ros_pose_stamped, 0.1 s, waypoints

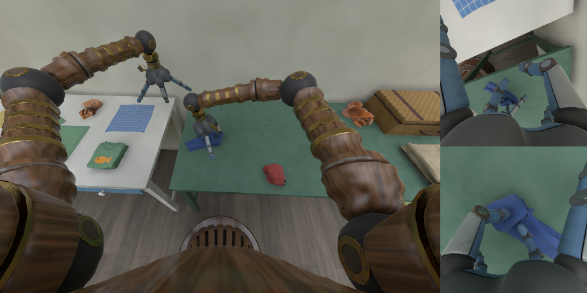R 644 56 838, 3 -25 -97, -10 96 -25, 31, tips 0 -26 179, 146 0 158, 0 25 179, -144 0 159. L 827 323 989, 0 0 -100, 94 35 0, 36, tips 0 28 179, 146 0 157, 0 -28 179, -146 0 157. Base. Head 0 56. Camera 110 3 1547, 55 0 -83, 1 -100 0
right_pose: {position: {x: 0.6441, y: 0.0561, z: 0.8377}, orientation: {x: -0.053, y: 0.990, z: -0.128, w: 0.007}}
right_gripper: {position: 0.0311}
right_thumb: {thumb_x: 0.0000, thumb_y: -0.0257, thumb_z: 0.1790}
right_index: {index_x: 0.1461, index_y: 0.0000, index_z: 0.1576}
right_middle: {middle_x: -0.0001, middle_y: 0.0250, middle_z: 0.1790}
right_ring: {ring_x: -0.1440, ring_y: 0.0001, ring_z: 0.1595}
left_pose: {position: {x: 0.8269, y: 0.3233, z: 0.9888}, orientation: {x: 0.570, y: 0.821, z: -0.002, w: 0.001}}
left_gripper: {position: 0.0363}
left_thumb: {thumb_x: 0.0000, thumb_y: 0.0280, thumb_z: 0.1786}
left_index: {index_x: 0.1462, index_y: -0.0001, index_z: 0.1575}
left_middle: {middle_x: -0.0001, middle_y: -0.0279, middle_z: 0.1785}
left_ring: {ring_x: -0.1462, ring_y: 0.0000, ring_z: 0.1574}
base: {forward: 0.0000, left: 0.0000, turn_left: 0.000}
head: {pan: 0.005, tilt: 0.979}

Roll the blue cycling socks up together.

right_pose: {position: {x: 0.6441, y: 0.0601, z: 0.8377}, orientation: {x: -0.053, y: 0.995, z: -0.085, w: 0.004}}
right_gripper: {position: 0.0307}
right_thumb: {thumb_x: 0.0000, thumb_y: -0.0251, thumb_z: 0.1790}
right_index: {index_x: 0.1465, index_y: 0.0000, index_z: 0.1574}
right_middle: {middle_x: 0.0001, middle_y: 0.0249, middle_z: 0.1782}
right_ring: {ring_x: -0.1462, ring_y: 0.0001, ring_z: 0.1579}
left_pose: {position: {x: 0.8271, y: 0.3232, z: 0.9883}, orientation: {x: 0.568, y: 0.823, z: 0.001, w: -0.001}}
left_gripper: {position: 0.0364}
left_thumb: {thumb_x: 0.0000, thumb_y: 0.0279, thumb_z: 0.1786}
left_index: {index_x: 0.1456, index_y: -0.0001, index_z: 0.1573}
left_middle: {middle_x: -0.0002, middle_y: -0.0280, middle_z: 0.1785}
left_ring: {ring_x: -0.1464, ring_y: 0.0000, ring_z: 0.1577}
base: {forward: -0.0003, left: -0.0007, turn_left: 0.001}
head: {pan: 0.009, tilt: 0.979}
